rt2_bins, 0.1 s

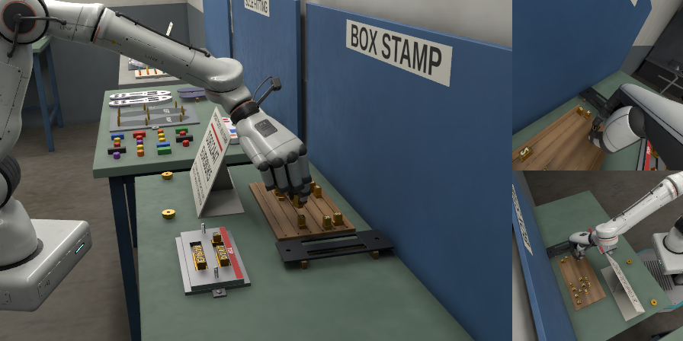R 711 106 79, 23 13 -96, 63 -77 5, 2, tips 21 49 177, 23 82 178, 9 63 95, -14 59 84, -30 57 76. Base. Camera 810 -1025 563, -15 92 -35, 99 15 -4

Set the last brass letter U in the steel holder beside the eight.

0 117 118 127 128 133 147 255 128 128 128 128 128 128 128 128 128 128 128 128 128 128 128 128 128 128
